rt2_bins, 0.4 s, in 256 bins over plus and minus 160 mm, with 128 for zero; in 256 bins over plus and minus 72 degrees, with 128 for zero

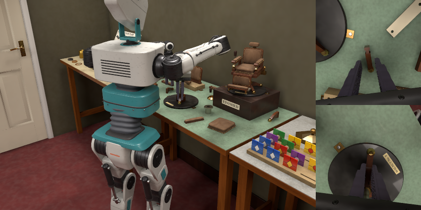R 414 -100 50, 0 0 -100, -35 94 0, 13. L 591 66 65, 0 -1 -100, 6 100 -1, 32. Base. Camera -1134 -848 753, 79 46 -40, 49 -87 -4

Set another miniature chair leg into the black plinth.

0 127 128 121 128 128 128 255 128 128 128 128 128 128 190 128 128 128
